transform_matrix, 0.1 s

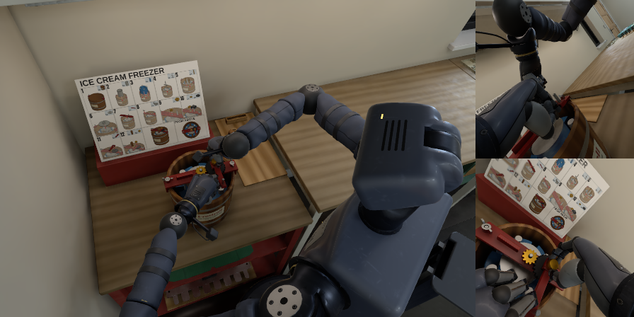R 522 -70 249, 0 0 -100, 89 -46 0, 16, tips 13 37 123, 24 69 125, 7 68 124, -10 43 56, -22 42 51. L 462 -9 233, 14 -66 -74, -17 72 -67, 0, tips 21 -44 80, 17 -46 124, 6 -44 74, -10 -40 67, -22 -39 60. Base. Camera 100 396 1063, 36 -51 -78, -76 -64 6
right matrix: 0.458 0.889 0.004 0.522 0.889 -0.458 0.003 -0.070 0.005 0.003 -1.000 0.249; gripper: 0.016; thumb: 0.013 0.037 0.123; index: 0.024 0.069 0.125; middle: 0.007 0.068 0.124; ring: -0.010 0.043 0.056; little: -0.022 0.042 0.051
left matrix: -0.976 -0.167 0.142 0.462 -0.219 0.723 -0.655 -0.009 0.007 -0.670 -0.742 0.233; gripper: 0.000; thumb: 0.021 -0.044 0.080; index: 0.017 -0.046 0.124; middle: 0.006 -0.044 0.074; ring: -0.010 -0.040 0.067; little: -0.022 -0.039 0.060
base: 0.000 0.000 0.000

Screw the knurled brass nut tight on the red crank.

right matrix: 0.464 0.886 0.001 0.520 0.886 -0.464 0.002 -0.070 0.002 -0.001 -1.000 0.250; gripper: 0.001; thumb: 0.024 0.062 0.111; index: 0.021 0.055 0.121; middle: 0.006 0.055 0.119; little: -0.021 0.041 0.051
left matrix: -0.976 -0.167 0.143 0.461 -0.219 0.723 -0.655 -0.009 0.006 -0.670 -0.742 0.233; thumb: 0.022 -0.045 0.081; index: 0.017 -0.048 0.124; middle: 0.006 -0.043 0.075; ring: -0.010 -0.040 0.066; little: -0.022 -0.039 0.061
base: 0.000 0.000 0.001
